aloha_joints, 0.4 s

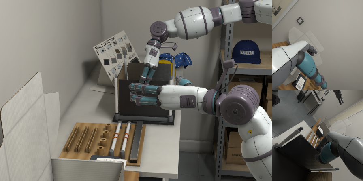R joints 75 80 -78 80 133 -57 -109, 636 -596 994, 37 0 -93, 14 99 6, 0, tips 21 48 153, 33 66 155, 9 67 154. L joints 26 21 -3 133 40 -58 87, 633 106 1259, 38 -92 -9, -92 -39 6, 119, tips 21 13 152, 30 -130 154, 6 -130 154. Torso joints 547. Base. Camera 723 1174 1685, -3 -92 -38, -100 3 -1
[0.458, 0.369, -0.051, 2.325, 0.692, -1.017, 1.518, 1.00, 0.021, 0.013, 0.152, 0.030, -0.130, 0.154, 0.006, -0.130, 0.154, 1.310, 1.396, -1.355, 1.396, 2.329, -0.997, -1.894, 0.00, 0.021, 0.048, 0.153, 0.033, 0.066, 0.155, 0.009, 0.067, 0.154, 0.547, 0.000, 0.000, 0.000]

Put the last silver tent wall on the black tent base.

[0.459, 0.369, -0.051, 2.326, 0.691, -1.017, 1.519, 1.00, 0.021, 0.013, 0.152, 0.030, -0.130, 0.154, 0.006, -0.130, 0.154, 1.277, 1.386, -1.353, 1.379, 2.355, -0.978, -1.932, 0.00, 0.023, 0.069, 0.145, 0.031, 0.054, 0.150, 0.008, 0.058, 0.150, 0.547, 0.000, 0.000, 0.000]
